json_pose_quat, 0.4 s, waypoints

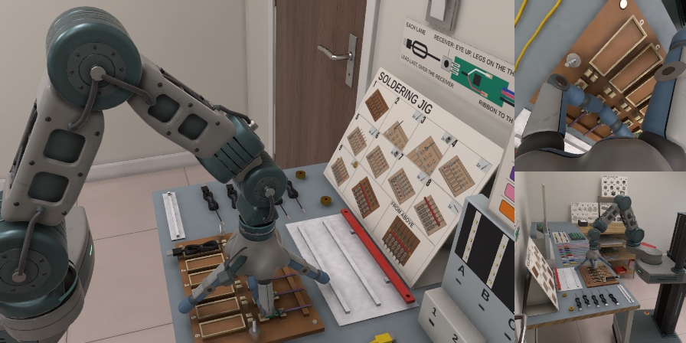R 485 -18 818, -3 0 -100, -20 98 0, 0, tips 0 -8 128, 127 0 135, 0 9 128, -128 0 134. Base. Camera 454 -601 1459, 5 84 -53, 100 -7 -2
{"arm": {"position": [0.485, -0.018, 0.818], "rotation": [0.013, 0.101, -0.995, 0.001], "gripper": 0.000, "thumb": [0.000, -0.008, 0.128], "index": [0.127, 0.000, 0.135], "middle": [0.000, 0.009, 0.128], "ring": [-0.128, 0.000, 0.134]}, "base": [0.000, 0.000, 0.000]}

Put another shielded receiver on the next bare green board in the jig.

{"arm": {"position": [0.485, -0.018, 0.808], "rotation": [0.009, 0.101, -0.995, 0.002], "thumb": [0.000, -0.003, 0.123], "middle": [0.000, -0.001, 0.119]}}
